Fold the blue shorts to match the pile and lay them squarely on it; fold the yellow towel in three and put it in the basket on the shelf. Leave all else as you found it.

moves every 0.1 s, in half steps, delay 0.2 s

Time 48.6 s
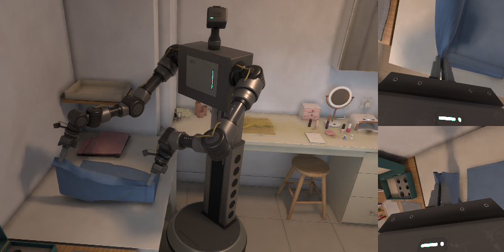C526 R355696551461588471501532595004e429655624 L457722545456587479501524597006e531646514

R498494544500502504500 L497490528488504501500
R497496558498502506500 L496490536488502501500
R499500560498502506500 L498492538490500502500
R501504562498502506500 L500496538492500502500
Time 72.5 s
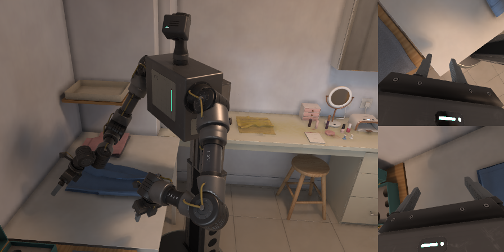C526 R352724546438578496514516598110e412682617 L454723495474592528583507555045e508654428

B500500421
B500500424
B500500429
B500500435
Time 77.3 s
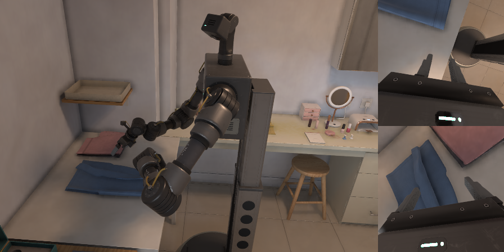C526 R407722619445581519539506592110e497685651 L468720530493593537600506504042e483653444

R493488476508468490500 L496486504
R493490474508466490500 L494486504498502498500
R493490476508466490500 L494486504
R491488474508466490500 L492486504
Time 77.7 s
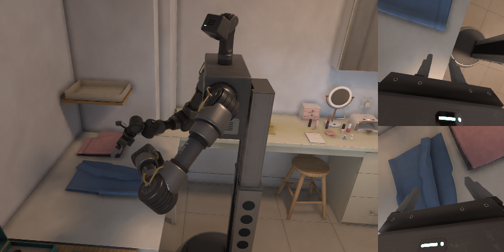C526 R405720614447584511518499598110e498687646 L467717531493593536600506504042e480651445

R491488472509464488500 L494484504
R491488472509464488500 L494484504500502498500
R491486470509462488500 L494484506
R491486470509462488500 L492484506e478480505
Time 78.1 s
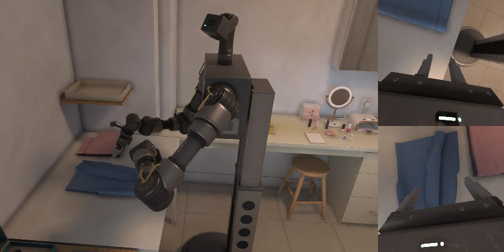C526 R404718608452588503493492599110e497687638 L466714532494593536600505503042e477649446

R491488470509462488500 L492482506e476474505
R491488472509462488500 L494482504e478474505
R491488470509460488500 L494484504498502498500e478478503
R491486470509460488500 L494484504e478478505
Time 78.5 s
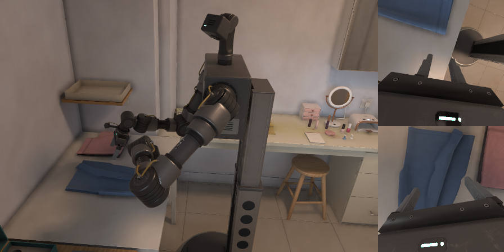C526 R402715602459591497465488593110e494685629 L464711533495593536600504502042e472645447

R491488470511462489500 L492484506e478476505
R489486471511462489500 L492484506e480474505
R491488472509462488500 L492484506500502498500
R491486472509462488500 L494484504
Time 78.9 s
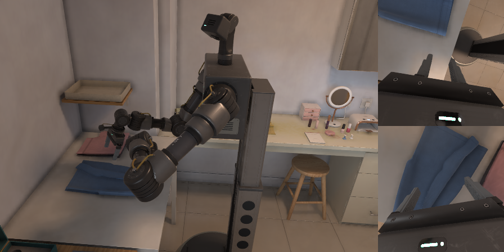C526 R400713596469595493440486579110e488680622 L463708534496593535600503502042e468640449

R491488472509464488500 L494484504
R493488474508466490500 L494484504e484478505
R493488474508466490500 L494484506498502498500e478472507
R493488476508466490500 L494484504e480474507
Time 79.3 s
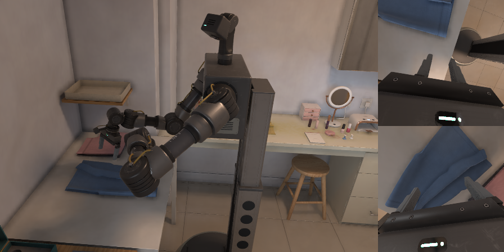C526 R398710590479597492420488559110e481674616 L461705534497593535600502501042e465637450

R491488476508468490500 L494486504e486480505
R493492476506470490500 L494488504
R493490476506470490500 L494488504
R495490478506472492500 L496488504500500498500
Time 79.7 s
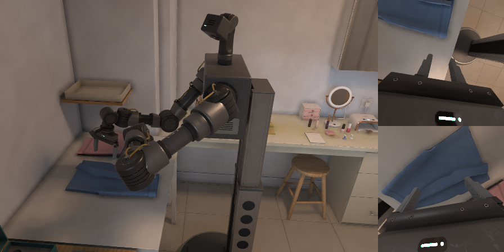C526 R396708585487599494408490538110e475668612 L460702535499594535600502500042e462632451

R495490482506474492500 L496488504
R495492482506476492500 L496488504e490482503
R495492484506478492500 L496490504500502500500e488476503
R495492484504478494500 L496490502e490476503
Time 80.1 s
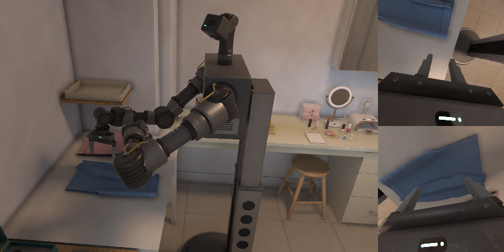C526 R395706580494600496402495519110e469661609 L459699536499594535600501500042e460630452

R495494486504480494500 L496492502
R497494488504484496500 L498494502
R498496492502490498500 L500496502
hold
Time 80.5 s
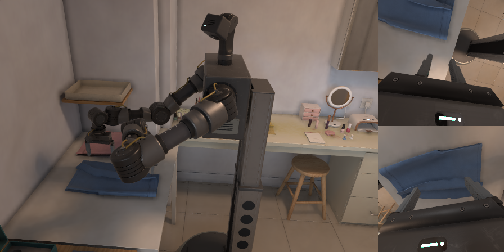C526 R394705577499600499400499504110e465655608 L458698536500594535600501499042e459627452

hold
hold
R500504500 L500502500
R500512500e494506502 L500512500e498510502
R500524500e494520502 L500526500e498524502
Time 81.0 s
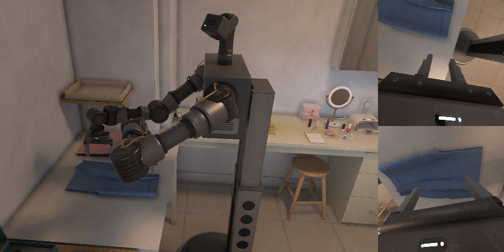C526 R394705576500600500400500501110e464654607 L458697536500594535600501499042e459627452

R500538502e498538500 L500538500e498538502
R500548500e500544500 L498548500e500548500
R500558500e500548500 L500558500e502556500
R500556500e500546500 L500556500e502554500
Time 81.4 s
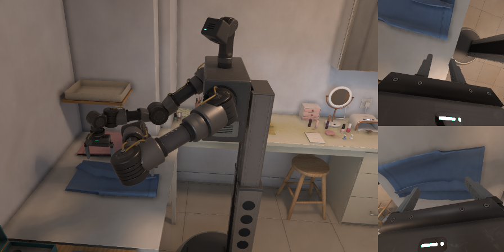C526 R394711577500600500400500501110e464661608 L458703536500594534600501499042e459634452

R500548500e500546500 L500546500e500546502
R500544500e500544498 L500544500e500544502
R500540500e500544498 L500542500e498544502
R502544500e500546500 L500544500e500546502
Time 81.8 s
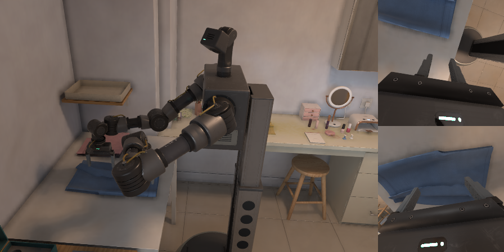C526 R394722576500600500400500501110e464670608 L458714536500594535600501499042e459644452

R500544500e500546500 L500544500e498546502
R500546502e500546500 L500546500e500546502
R500544502e500544498 L500544500e500544502
R502542500e500542498 L500542500e500542502
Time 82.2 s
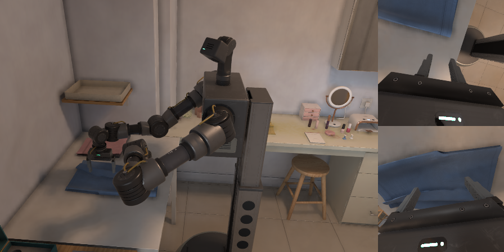C526 R394731576500600500400500501110e464679608 L458723536500594534600501499042e459653452

R502542500e500542498 L502542500e500542502
R500542500e500542498 L502542500e498542502
R500534500e500542496 L500534500e496536502
R500520500e500532496 L500520500e496524502
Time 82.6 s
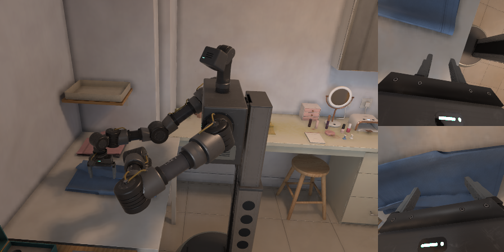C526 R394740577500600500400500501110e464688608 L458732536500594534600501499042e459662452

Re500514498 Le498510502
hold
hold
hold
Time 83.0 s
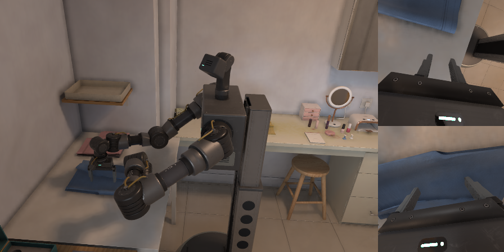C526 R394743576500600500400500501110e464692608 L458736536500594535600501499042e458665452

L500502500500500498500
R500502500
R500504502 L500500500
R500508506
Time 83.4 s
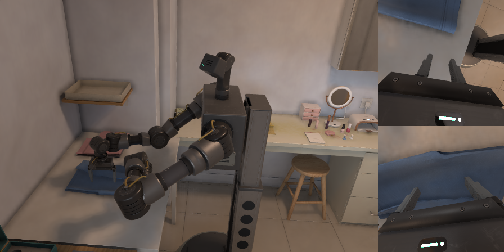C526 R394743576500600500400500501110e464692608 L458736536500594535600500499042e458665452

R502510508
R502510508
R500510508
R500510508
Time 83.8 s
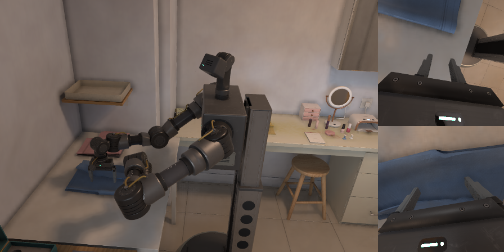C526 R394745577500600500400500501110e464693609 L458736536500594535600500499042e458665452

R500510508
R500510508
R500510508500500498500
R502510508
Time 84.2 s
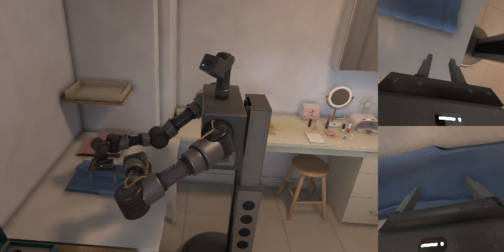C526 R394747579500600500400500501110e464694610 L458736536500594535600500499042e458665452

R500508506
R500510506
R500508504
R502508502
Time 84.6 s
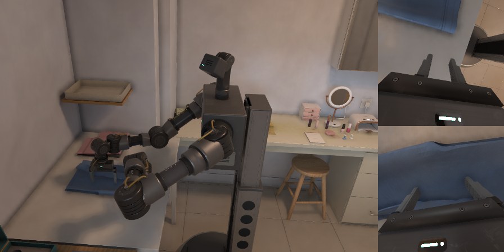C526 R394749580501600500400501501110e464693611 L458736536500594535600500499042e458665452

R502506500
R500506502
R500506502
R500506502
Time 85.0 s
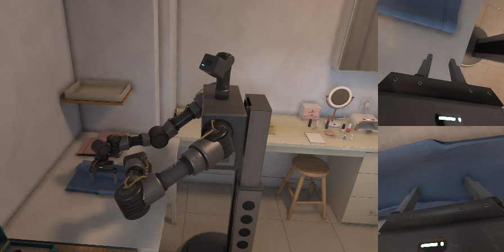C526 R394750581501600500400501501110e464694611 L458736536500594535600500499042e458665452

R500506502
R500504502
R500504502
hold
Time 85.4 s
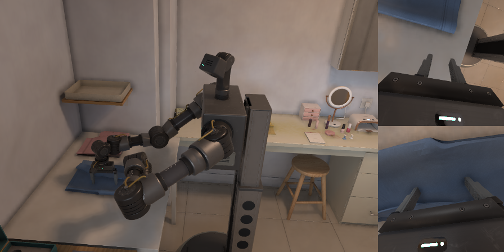C526 R394751581501600500400501501110e464694611 L458736536500594535600500499042e458665452

R502506502
R500500500
R500498500
hold
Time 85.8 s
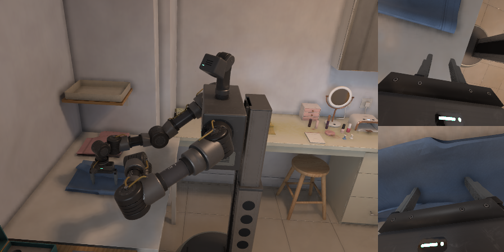C526 R394752581500600500400500501110e464694611 L458736536500594535600500499042e458665452

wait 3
R500498502
R500498504
R502498506
R502498508502500502500
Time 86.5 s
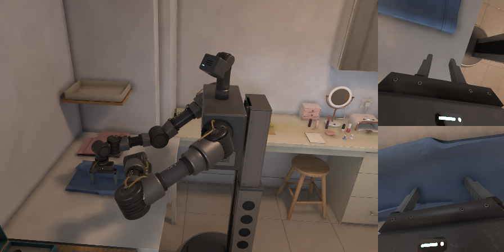C526 R394751581500600500400500501110e464694611 L458736536500594535600500499042e458665452

R502498510
R501498512
R501500514
R501500516
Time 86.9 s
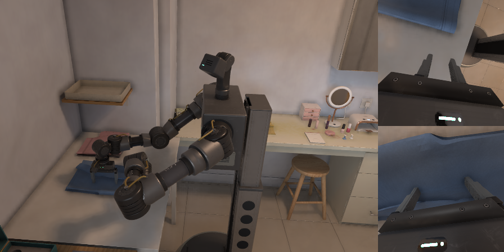C526 R394751583499600501400499501110e465696612 L458736536500594535600500499042e458665452

R501500518
R501500520
R501500522
R501500526
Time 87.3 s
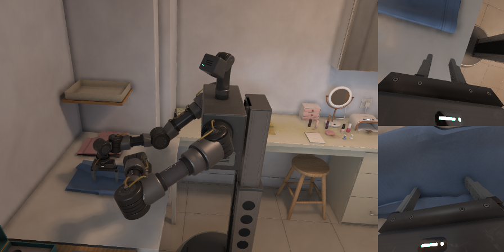C526 R394751586500600501400500501110e466697614 L458736536500594535600500499042e458665452

R501500528
R500500532
R500500532
R502500534
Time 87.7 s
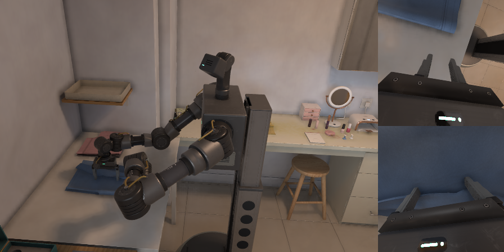C526 R394751592499600501400499501110e466699617 L458736536500594535600500499042e458665452

R500500534
R502500538
R502500538
R502500536
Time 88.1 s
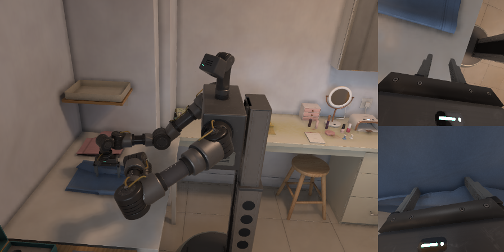C526 R395751599499600501400499501110e467701620 L458736536500594535600500499042e458665452

R500500536
R500500536
R500500536
R500500532
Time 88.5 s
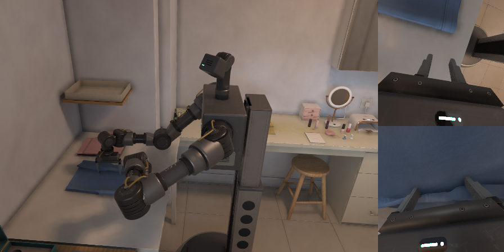C526 R395751606500600500400500501110e468703623 L458736536500594535600500499042e458665452

R501500520
hold
hold
hold
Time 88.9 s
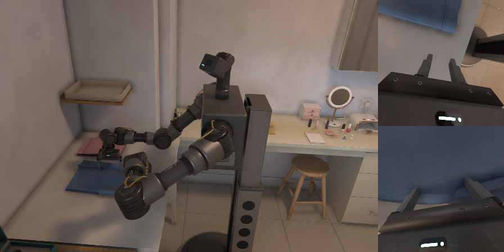C526 R395751612500600500400500501110e469704624 L458736536500594535600500499042e458665452

hold
R498500508
R493498514
R491498518
